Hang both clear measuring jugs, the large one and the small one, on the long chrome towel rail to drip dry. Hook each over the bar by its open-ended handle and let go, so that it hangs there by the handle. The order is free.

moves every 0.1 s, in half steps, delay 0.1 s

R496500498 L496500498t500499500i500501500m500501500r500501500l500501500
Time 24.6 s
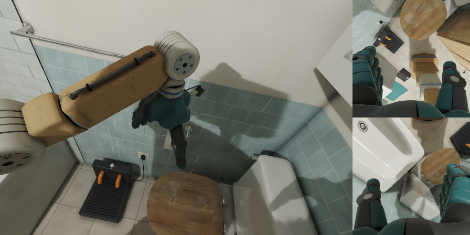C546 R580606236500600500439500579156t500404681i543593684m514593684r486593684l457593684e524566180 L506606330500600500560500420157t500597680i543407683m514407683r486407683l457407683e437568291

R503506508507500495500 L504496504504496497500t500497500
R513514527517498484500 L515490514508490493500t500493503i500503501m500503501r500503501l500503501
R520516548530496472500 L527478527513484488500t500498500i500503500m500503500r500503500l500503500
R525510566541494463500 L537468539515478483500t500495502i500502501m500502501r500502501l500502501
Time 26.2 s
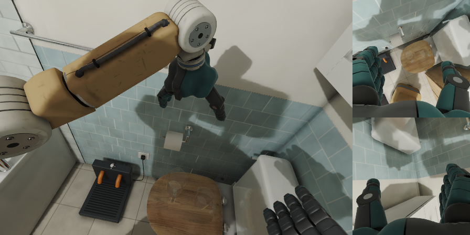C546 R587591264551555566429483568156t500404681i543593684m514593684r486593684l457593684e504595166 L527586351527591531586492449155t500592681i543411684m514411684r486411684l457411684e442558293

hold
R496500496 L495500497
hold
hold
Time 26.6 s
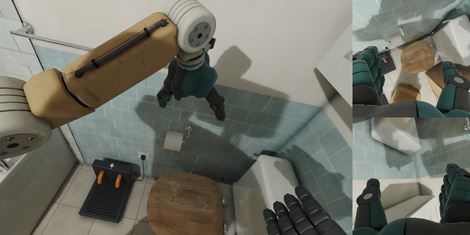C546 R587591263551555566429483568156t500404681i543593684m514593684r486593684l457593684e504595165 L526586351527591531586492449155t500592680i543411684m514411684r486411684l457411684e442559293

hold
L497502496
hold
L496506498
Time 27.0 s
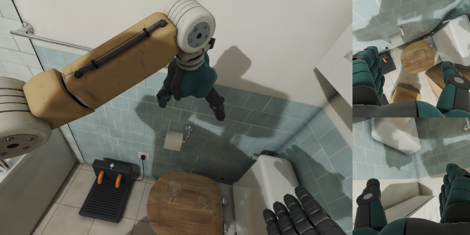C546 R587591263551555566429483568156t500404681i543593684m514593684r486593684l457593684e504595165 L526586351527591531586492449155t500592680i543411684m514411684r486411684l457411684e442559293

Re506504505 L496510498e502506501
R498500499e510508507 L496514498e502512501
Re512508508 L497518496e503514499
R498496499e512508506 L499518497e504514500
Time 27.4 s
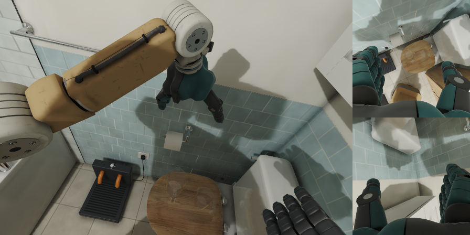C546 R587591263551555566429483568156t500404681i543593684m514593684r486593684l457593684e505596166 L526589351527591531586492449155t500592680i543411684m514411684r486411684l457411684e442561293

Re512510506 L499522497e504518500
Re514512507 L498526499e503520499
Re516514508 L498528499e502524501
R498498499e516514508 L496532498e502528501
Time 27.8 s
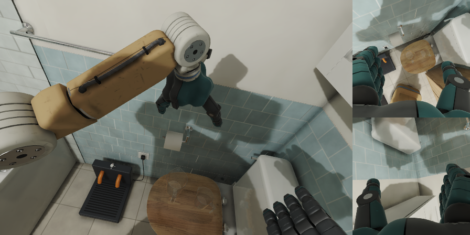C546 R587591263551555566429483568156t500404681i543593684m514593684r486593684l457593684e507599166 L526594351527591531586492449155t500592680i543411684m514411684r486411684l457411684e442566293

Re518516509 L496534498e503530499
Re520516510 L498536499e503532499
Re520518510 L499540497e503534499
Re521518511 L499540497e503536499
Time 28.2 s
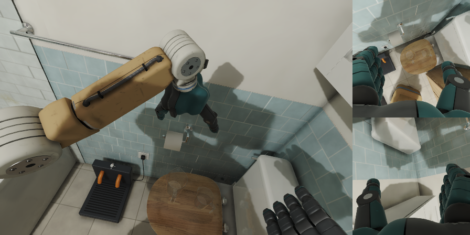C546 R587591263551555566429483568156t500404681i543593684m514593684r486593684l457593684e510604167 L526602351527591531586492449155t500592680i543411684m514411684r486411684l457411684e442573294

Re521518511 L497542496e502538501
Re521518511 L496544498e502540501
Re521516511 L498544499e502540501
Re521516511 L498546499e502540501
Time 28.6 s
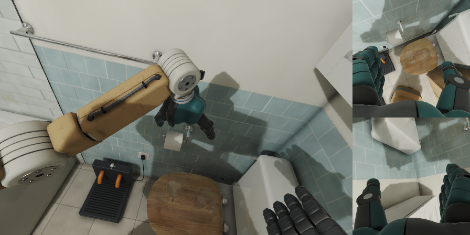C546 R587591263551555566429483568156t500404681i543593684m514593684r486593684l457593684e514608169 L526611351527591531586492449155t500592680i543411684m514411684r486411684l457411684e442583294

Re521516511 L496546498e502540501
Re521514511 L496546498e502542501
Re521514511 L498546499e502542501
Re521514511 L499546497e503542499
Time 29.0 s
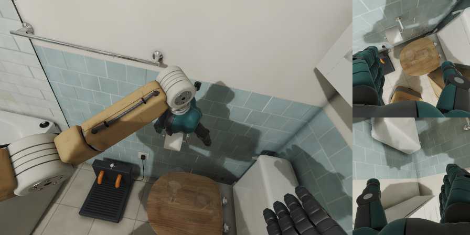C546 R587591263551555566429484568156t500404681i543593684m514593684r486593684l457593684e519613171 L526621351527591531586492449155t500592680i543411684m514411684r486411684l457411684e442593294

Re521514513 L499546497e503542499
Re521512513 L496546498e502542501
Re520512510 L496544498e502542501
Re519512512 L498542499e504540502
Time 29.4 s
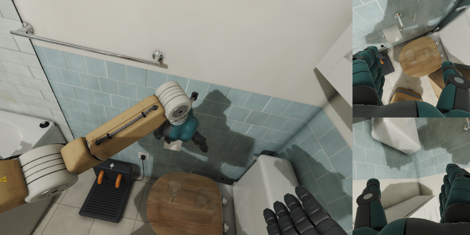C546 R587591263551555566429484568156t500404681i543593684m514593684r486593684l457593684e523616172 L526631351527591531586492449155t500592680i543411684m514411684r486411684l457411684e442603294

Re519512512 L498540499e505540503
R500500500e519512512 L498538499e505540503
Re519510512 L499534497e505538503
R498500499e515510510 L499532497e505534503
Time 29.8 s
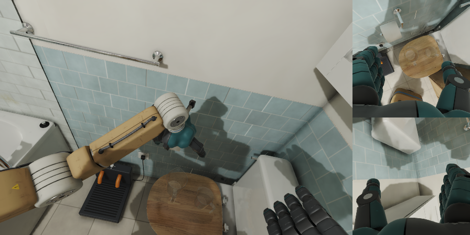C546 R587591263551555566429484568156t500404681i543593684m514593684r486593684l457593684e528619174 L526639351527591531586492449155t500592680i543411684m514411684r486411684l457411684e442613294

Re512508508 L498530499e504528502
Re510506507 L498528499e504524502
Re508506506 L498524499e502522501
R498504499e507506508 L496522498e502520501
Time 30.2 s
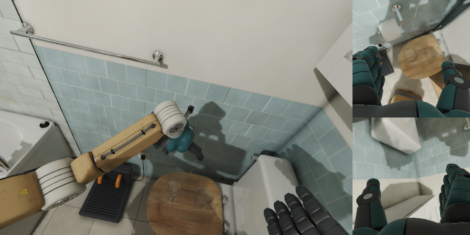C546 R587591263551555566429484568156t500404681i543593684m514593684r486593684l457593684e531621176 L526646351527591531586492449155t500592680i543411684m514411684r486411684l457411684e442620295

Re505504507 L496518498e502516501
L499516497e503512499
L499512497
R499502497 L498508499
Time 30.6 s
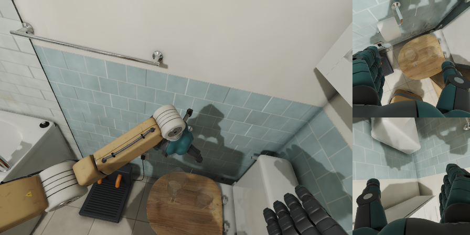C546 R587591264551555566429484568156t500404681i543593684m514593684r486593684l457593684e533622176 L526649351527591531586492449155t500592680i543411684m514411684r486411684l457411684e442625295

L498504499
hold
hold
hold
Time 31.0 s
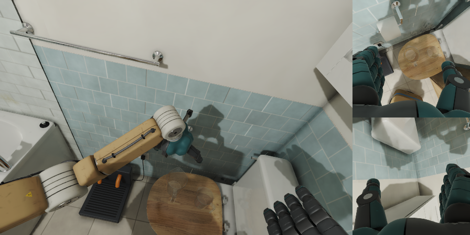C546 R587591263551555566429484568156t500404681i543593684m514593684r486593684l457593684e533622176 L526650351527591531586492449155t500592680i543411684m514411684r486411684l457411684e442625295

R496500498
Re502500505 L496506498e502506501
L496510498e502510501
L498514499e502510501
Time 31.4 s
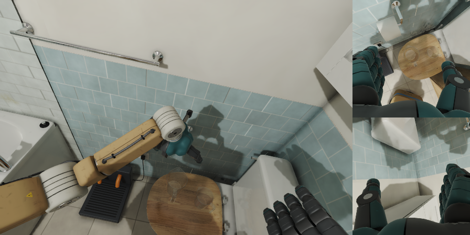C546 R587591263551555566429484568156t500404681i543593684m514593684r486593684l457593684e533623177 L526651351527591531586492449155t500592680i543411684m514411684r486411684l457411684e442626295

Re505500507 L501512498e504512502
Re505502507 L499518497e504516502
R498500499e507502508 L498524499e502520501
Re507502508 L498526499e502524501
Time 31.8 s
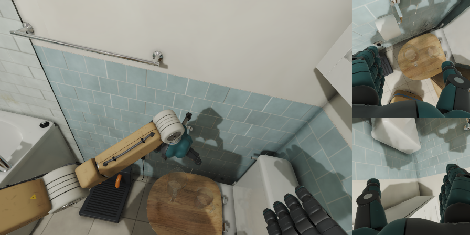C546 R587591263551555566429484568156t500404681i543593684m514593684r486593684l457593684e534623177 L526654351527591531586492449155t500592680i543411684m514411684r486411684l457411684e442630295

Re509504509 L498528499e504528502
Re511504510 L498530499e504532502
R499498497e511506510 L498534499e503534504
Re511504510 L499538497e504536502
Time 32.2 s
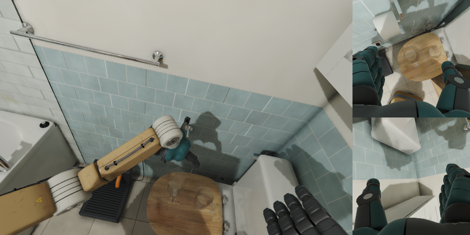C546 R587591263551555566429484568156t500404681i543593684m514593684r486593684l457593684e537625179 L526661351527591531586492449155t500592680i543411684m514411684r486411684l457411684e442636296

Re510506512 L499540497e504538502
Re512508513 L498540499e504542504
Re512508513 L496542498e504544504
Re512506513 L498544499e504546504
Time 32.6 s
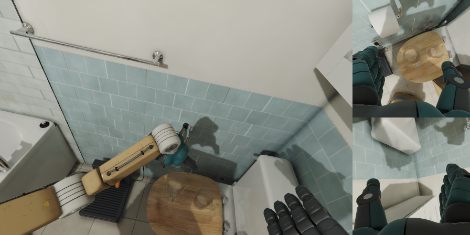C546 R587591263551555566429484568156t500404681i543593684m514593684r486593684l457593684e539626180 L526669351527591531586492449155t500592680i543411684m514411684r486411684l457411684e443646297

Re511506514 L498544499e504546504
Re509508513 L498546499e504548504
Re509506513 L498546499e504548504
Re509506513 L498548499e504548504
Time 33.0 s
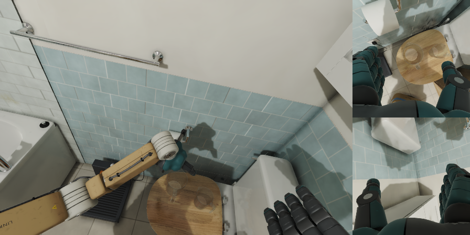C546 R587591263551555566429484568156t500404681i543593684m514593684r486593684l457593684e542627183 L526679351527591531586492449155t500592680i543411684m514411684r486411684l457411684e443657298

Re509508513 L498548499e504548504
Re506508514 L498546499e504548504
Re506506514 L498546499e504548504
Re506506514 L498546499e504548504
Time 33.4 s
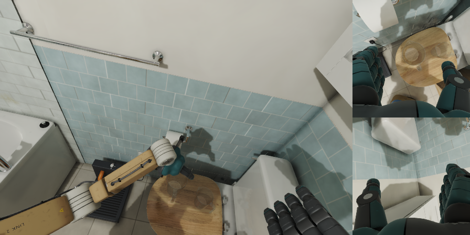C546 R587591263551555566429484568156t500404681i543593684m514593684r486593684l457593684e544629185 L526689351527591531586492449155t500592680i543411684m514411684r486411684l457411684e443668299

Re506508514 L498544499e504548504
Re504508513 L499542497e505546507
Re504508513 L499540497e505546507
Re504506515 L498540499e507544508
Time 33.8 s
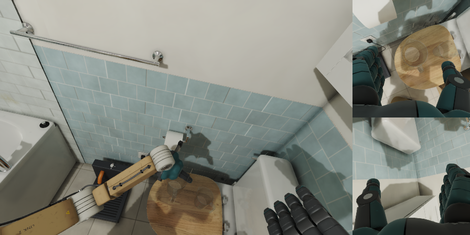C546 R587591263551555566429484568156t500404681i543593684m514593684r486593684l457593684e546630187 L526699351527591531586492449155t500592680i543411684m514411684r486411684l457411684e444679300

Re504508515 L498536499e507544508
Re502508514 L498534499e507540508
Re501506512 L498530499e505536507
Re501506512 L498528499e506530505
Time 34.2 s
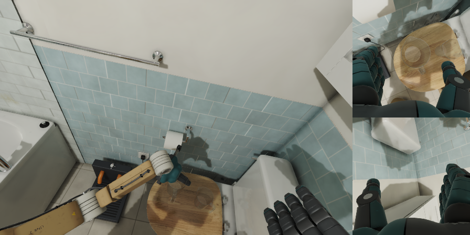C546 R587591263551555566429484568156t500404681i543593684m514593684r486593684l457593684e546631190 L526707351527591531586492449155t500592680i543411684m514411684r486411684l457411684e444690302

R498502499e500508509 L499526497e504528504
Re500508509 L499522497e505524503
R498504499e500506509 L498520499e505520503
Re499506506 L498516499e504516502
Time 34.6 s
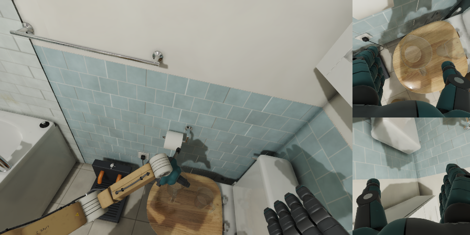C546 R587591263551555566429484568156t500404681i543593684m514593684r486593684l457593684e547632192 L526711351527591531586492449155t500592680i543411684m514411684r486411684l457411684e445696303

L498512499e504512502
L500508500e504506502
hold
hold
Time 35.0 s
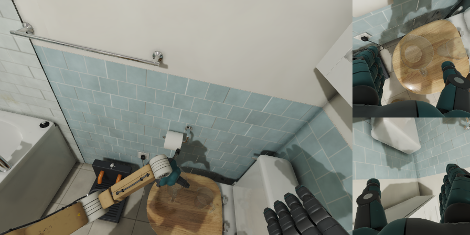C546 R587591263551555566429484568156t500404681i543593684m514593684r486593684l457593684e547632192 L526713351527591531586492449155t500592680i543411684m514411684r486411684l457411684e445699304

hold
hold
hold
L499502497
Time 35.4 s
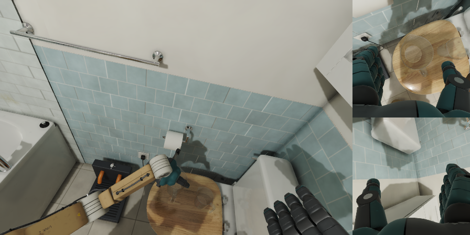C546 R587591263551555566429484568156t500404681i543593684m514593684r486593684l457593684e547632192 L526713351527591531586492449155t500592680i543411684m514411684r486411684l457411684e445699304

L503502499500498500500
L510500503496490503500
L519498507492482507500
R499502497 L526496506489474512500
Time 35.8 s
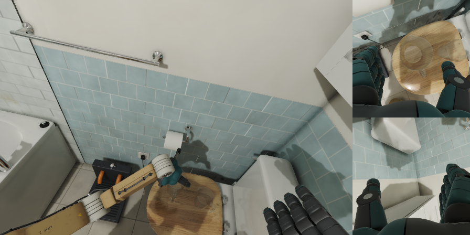C546 R587591263551555566429484568156t500404681i543593684m514593684r486593684l457593684e547632193 L528713352524592530588492454155t500592680i543411684m514411684r486411684l457411684e447698304

L524494501491472513500
L518492496494476512500
L509494496495484509500
hold
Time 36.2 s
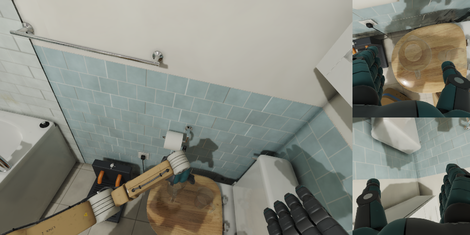C546 R587591263551555566429484568156t500404681i543593684m514593684r486593684l457593684e547632192 L532712352509596527596499471155t500592680i543411684m514411684r486411684l457411684e458685302

hold
hold
hold
L499502497
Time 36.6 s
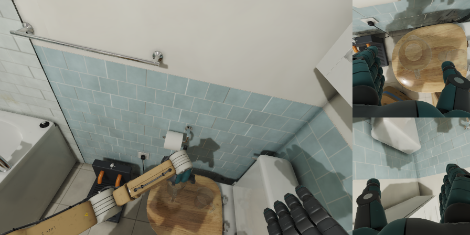C546 R587591263551555566429484568156t500404681i543593684m514593684r486593684l457593684e547632192 L532712352508596526596499473155t500592680i543411684m514411684r486411684l457411684e459683301

hold
L501502498
L501502498
hold
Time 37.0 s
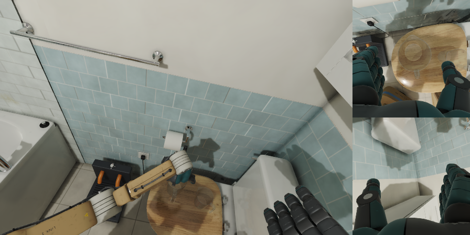C546 R587591263551555566429484568156t500404681i543593684m514593684r486593684l457593684e547632192 L533712352508596526596499472155t500592680i543411684m514411684r486411684l457411684e460683301

hold
L504516497
L506534496502498501500
L510552498
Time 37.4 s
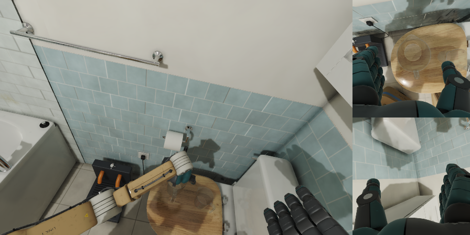C546 R587591263551555566429484568156t500404681i543593684m514593684r486593684l457593684e547632192 L534714352508596527596500473155t500592680i543411684m514411684r486411684l457411684e460683301

L511560501
L508566506500500500500
L504564511
L501556512
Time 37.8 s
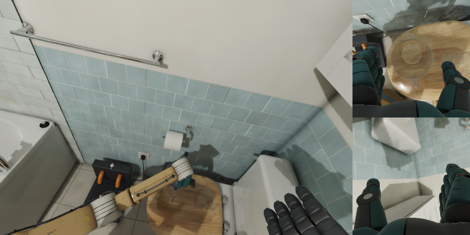C546 R587591263551555566429484568156t500404681i543593684m514593684r486593684l457593684e547632192 L536728353507596527596501474155t500592680i543411684m514411684r486411684l457411684e460686298

L502546510
L501534507
L499524506
L498518504
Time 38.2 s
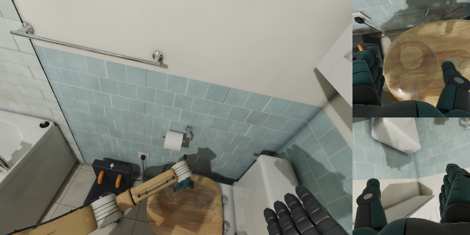C546 R587591263551555566429484568156t500404681i543593684m514593684r486593684l457593684e547632192 L537737355507596527596500473155t500592680i543411684m514411684r486411684l457411684e460687298

L499512502
L498506499
hold
L498500499
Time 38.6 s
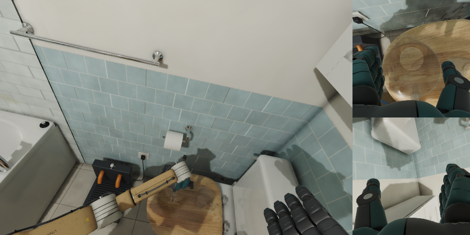C546 R587591263551555566429484568156t500404681i543593684m514593684r486593684l457593684e547632192 L537739356507596527596500473155t500592680i543411684m514411684r486411684l457411684e460687298

L498500499
Lt500497500i500503500m500503500r500503500l500503500
Lt500491500i500508500m500508500r500508500l500508500
Lt500488500i500512500m500512500r500512500l500512500
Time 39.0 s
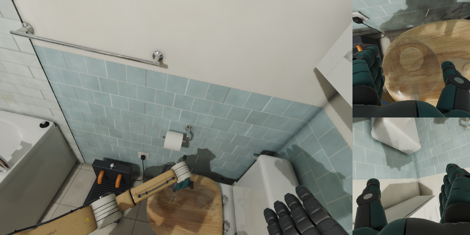C546 R587591263551555566429484568156t500404681i543593684m514593684r486593684l457593684e547632192 L537739356507596527596500473153t500591680i543413684m514413684r486413684l457413684e460687298

Lt500488500i500512500m500512500r500512500l500512500
Lt500489500i500511500m500511500r500511500l500511500
Lt500489500i500511500m500511500r500511500l500511500
Lt500489500i500511500m500511500r500511500l500511500
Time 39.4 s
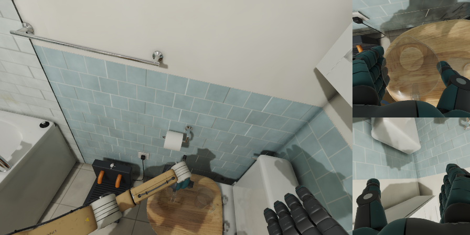C546 R587591263551555566429484568156t500404681i543593684m514593684r486593684l457593684e547632192 L537739356507596527596500473126t500578681i543427684m514427684r486427684l457427684e460687298

Lt500489500i500511500m500511500r500511500l500511500
Lt500489500i500511500m500511500r500511500l500511500
Lt500498500i500499500m500499500r500499500l500499500
Lt500492501i500502500m500502500r500502500l500502500
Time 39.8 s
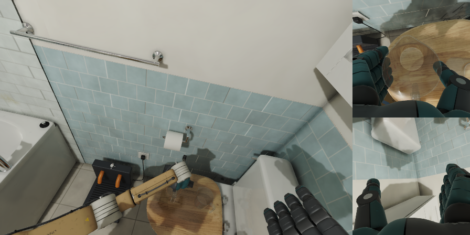C546 R587591263551555566429484568156t500404681i543593684m514593684r486593684l457593684e547632192 L537739356507596527596500474108t500570680i543437684m514437684r486437684l457437684e460687298

Lt500481501i500506500m500506500r500506500l500506500
Lt500473500i500511500m500511500r500511500l500511500
hold
Lt500473499i500513500m500514500r500513500l500513500
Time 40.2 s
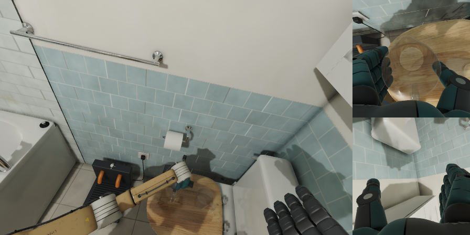C546 R587591263551555566429484568156t500404681i543593684m514593684r486593684l457593684e547632192 L537739356507596527596500473106t500568681i543436684m514436684r486436684l457436684e460687298

hold
hold
Lr500513500
hold
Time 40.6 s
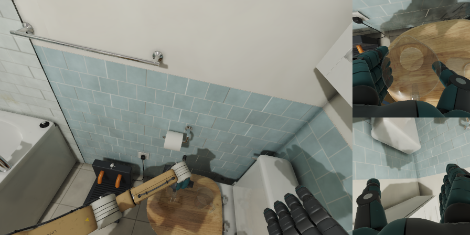C546 R587591263551555566429484568156t500404681i543593684m514593684r486593684l457593684e547632192 L537739356507596527596500473106t500568680i543436683m514436683r486436683l457436683e460687298

L496496498
hold
hold
hold
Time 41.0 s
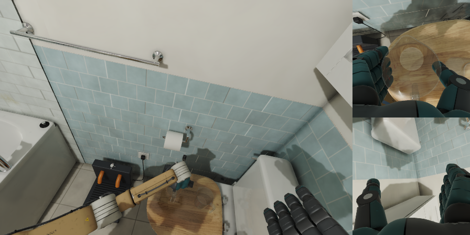C546 R587591263551555566429484568156t500404681i543593684m514593684r486593684l457593684e547632192 L537739356507596527596500473106t500568680i543436683m514436683r486436683l457436683e460687298

L496480498
L497460496
L497436496
L494424495497504501500
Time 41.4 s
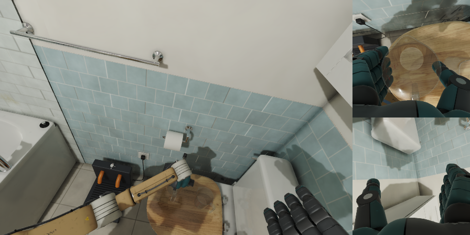C546 R587591263551555566429484568156t500404681i543593684m514593684r486593684l457593684e547632192 L536733356507596527596500473106t500568680i543436683m514436683r486436683l457436683e460687298

L481420502494518499500
L466430510491536500500
L451458518489552499500
L444484519488560496500
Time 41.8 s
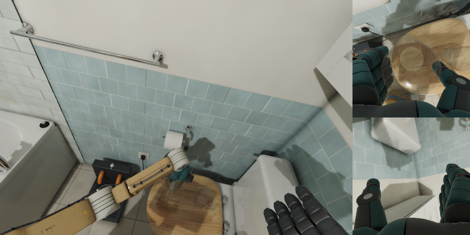C546 R587591263551555566429484568156t500404681i543593684m514593684r486593684l457593684e547632192 L532717357512597522590498456106t500568680i543436683m514436683r486436683l457437683e457683303

L436504519491564495500
L434508516496566494500
L429510511504566493500
L427510508508564493500
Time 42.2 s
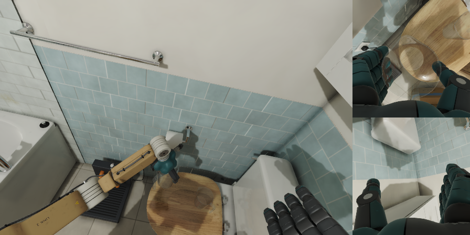C546 R587591263551555566429484568156t500404681i543593684m514593684r486593684l457593684e547632192 L519717360524597510558494419106t500568680i543436683m514436683r486436683l457437683e442688313

L426508505511562496500
L428506504514562498500
L431502503521560499500
L431498503526558502500
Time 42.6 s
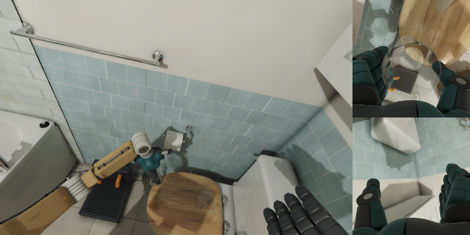C546 R587591263551555566429484568156t500404681i543593684m514593684r486593684l457593684e547632192 L504718362531595507515503401106t500568680i543436683m514436683r486436683l457437683e423695319

L438490502530556506500
L444482505532554507500
L452474507535552511500
L459470511537546512500
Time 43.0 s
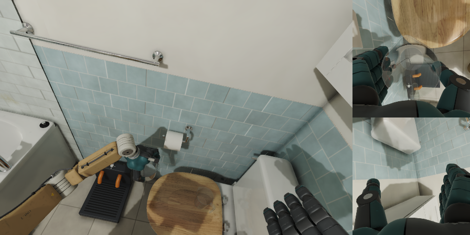C546 R587591264551555566429484568156t500404681i543593684m514593684r486593684l457593684e547632192 L491716363532593517473527408106t500568680i543436683m514436683r486436683l457437683e406697322

L470470510530536511500
L480476508522524509500
L489486504512512506500
hold
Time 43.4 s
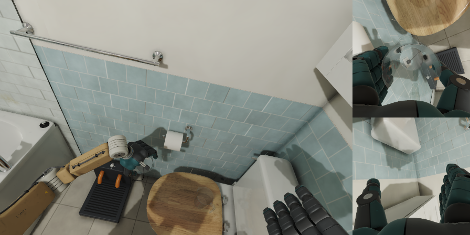C546 R587591264551555566429484568156t500404681i543593684m514593684r486593684l457593684e547632192 L485710365531590529449542425106t500568680i543436683m514436683r486436683l457437683e399695324

hold
hold
hold
hold
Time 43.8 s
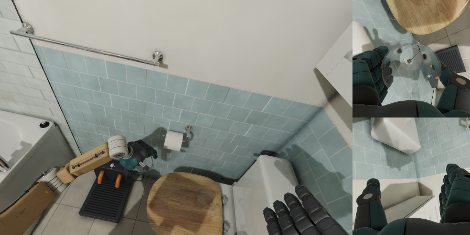C546 R587591264551555566429484568156t500404681i543593684m514593684r486593684l457593684e547632192 L485710365531591529449542425106t500568680i543436683m514436683r486436683l457437683e399695324

hold
L501500498
hold
hold
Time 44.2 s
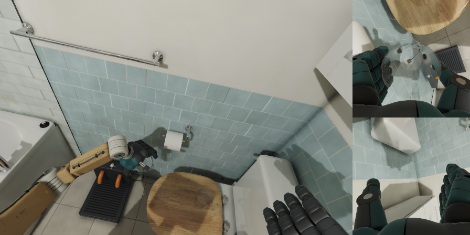C546 R587591264551555566429484568156t500404681i543593684m514593684r486593684l457593684e547632192 L485710365531591529449542425106t500568680i543436683m514436683r486436683l457437683e399695324

hold
R499502497 L499498497
L499496497
L499494497
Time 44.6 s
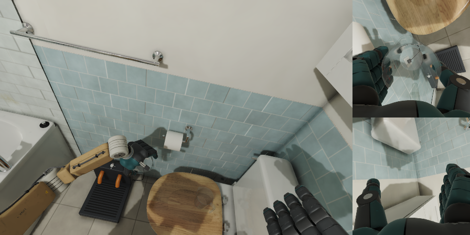C546 R587591264551555566429484568156t500404681i543593684m514593684r486593684l457593684e547632192 L485710365531591529449542425106t500568680i543436683m514436683r486436683l457437683e399695324

R499502497e500502500 L499490497e504494497
Re499502497 L498488499e504490496
Re499500497 L498486499e505488494
Re499502497 L499486497e507488495
